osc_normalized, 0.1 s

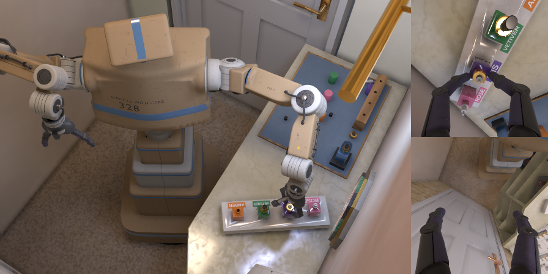R 282 -226 1210, 0 0 -100, 0 100 0, 126, tips 0 -74 146, 0 74 147. L 381 493 935, 0 -1 -100, -87 -50 1, 33, tips 0 25 146, 0 -25 146. Base. Camera 986 245 2571, -47 -3 -88, -2 100 -2

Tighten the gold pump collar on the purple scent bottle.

[0.000, 0.000, 0.000, 0.000, 0.000, 0.000, -1.00, 0.000, 0.000, 0.000, 0.000, 0.000, 0.000, 0.000, 0.000, 0.000, 0.006, 0.001, -0.005, 0.60, 0.000, -0.016, 0.000, 0.000, 0.013, 0.000, 0.000, 0.000, 0.000]
